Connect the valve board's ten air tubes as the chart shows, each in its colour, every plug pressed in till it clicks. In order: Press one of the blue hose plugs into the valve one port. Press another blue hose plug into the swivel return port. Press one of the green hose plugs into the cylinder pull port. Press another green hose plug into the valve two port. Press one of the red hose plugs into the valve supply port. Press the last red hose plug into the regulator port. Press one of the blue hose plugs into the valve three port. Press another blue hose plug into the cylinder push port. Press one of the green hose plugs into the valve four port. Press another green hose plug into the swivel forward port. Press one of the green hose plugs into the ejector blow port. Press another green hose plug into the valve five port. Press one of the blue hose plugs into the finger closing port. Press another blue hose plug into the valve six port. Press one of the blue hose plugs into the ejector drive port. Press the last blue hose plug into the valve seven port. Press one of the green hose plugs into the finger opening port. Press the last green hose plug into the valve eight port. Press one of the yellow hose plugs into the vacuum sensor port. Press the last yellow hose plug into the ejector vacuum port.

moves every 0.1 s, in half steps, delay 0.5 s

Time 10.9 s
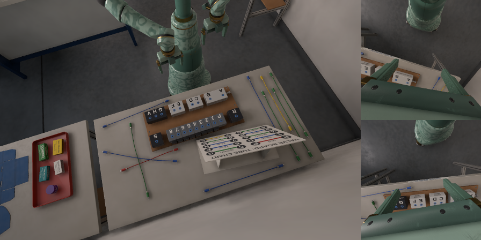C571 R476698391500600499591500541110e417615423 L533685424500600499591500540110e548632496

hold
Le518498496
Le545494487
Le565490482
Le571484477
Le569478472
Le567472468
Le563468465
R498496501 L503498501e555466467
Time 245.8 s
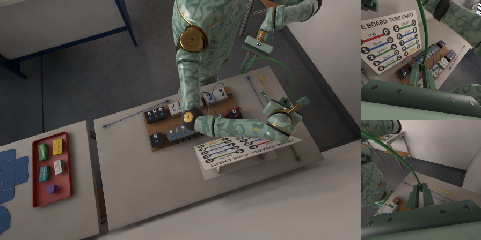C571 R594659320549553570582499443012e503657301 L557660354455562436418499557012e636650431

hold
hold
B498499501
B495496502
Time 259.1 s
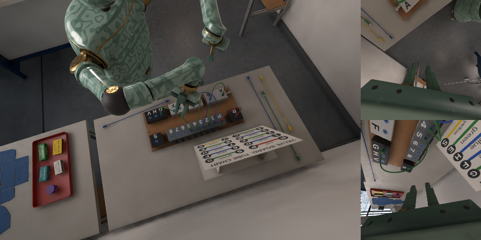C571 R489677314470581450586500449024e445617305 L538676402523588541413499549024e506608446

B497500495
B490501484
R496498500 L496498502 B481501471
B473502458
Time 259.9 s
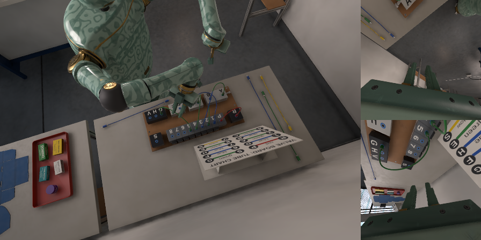C571 R481677312467580450583501445024e437616306 L535676398526587542415499553024e503608443

B452506424
B452505424
B453505426
B456505431
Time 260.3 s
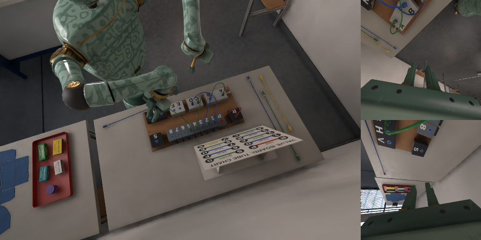C571 R447677308459580457572500431024e403616309 L516676383533587537426499567024e493608432

B462504440
B468503449
B476502461
B483501474
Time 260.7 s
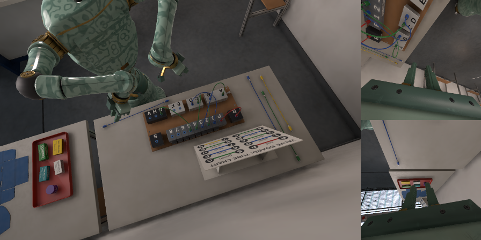C571 R404676312450580467555500417024e362616323 L488676369540587529443499582024e477608423

B492500487
hold
hold
hold
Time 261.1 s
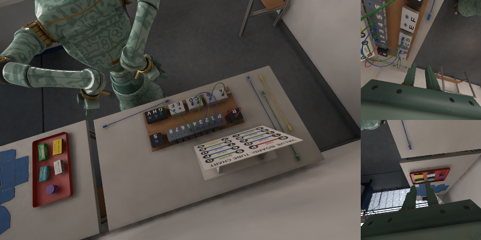C571 R376676320446580475542500409024e336616337 L468675364544587522456500590024e465608418

hold
R495508503 L496508502
R493524503 L496524500
R490548502500502500500 L493548499500502500500
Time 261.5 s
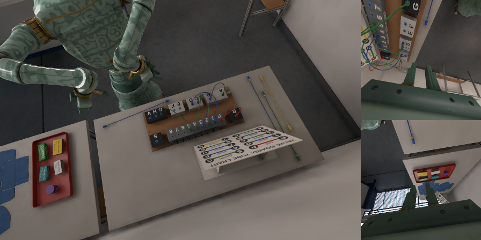C571 R373676321445580477540500408024e332616339 L465676363545587521458500591024e463608418

R486568502 L490568498
R482586504500502500500 L490588498
R482598504 L490600498498502501500
R486606504499502498500 L490608498
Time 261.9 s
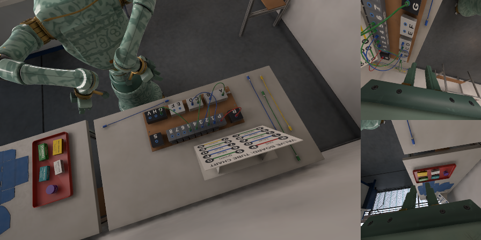C571 R372679322445580477540500408024e332617339 L464678363545587521458500591024e463610417

R488606503e494580487 L493608499498502501500
R488602503e498578492 L493604499
R490598502500502500500e501572497 L496598500498502501500
R495582503 L496584502
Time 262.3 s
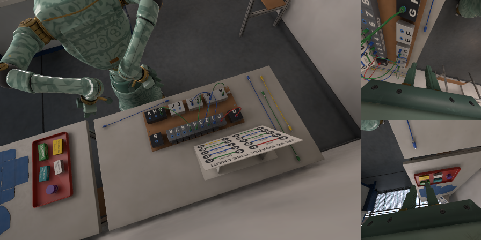C571 R369696322445580478538500408024e331629335 L463696363545587520459500591024e465620413

R499564503 L498566501500502500500
R501542502 L500542500
R499524503 L500522500
R499508503 L499510503
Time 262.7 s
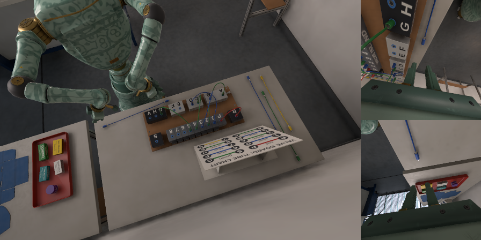C571 R367718322445580478537500407024e331645333 L461718362545587520460500592024e464635408

R500502500
R500500500
hold
hold
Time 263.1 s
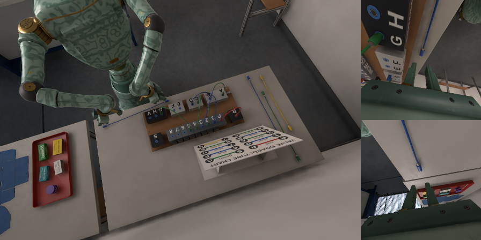C571 R366729323445580478536500407024e332652334 L461729362545587520461499592024e463642406

hold
hold
R502506499 L500506500
R502516499499498498500 L503516501498502501500
R504528500 L504528500
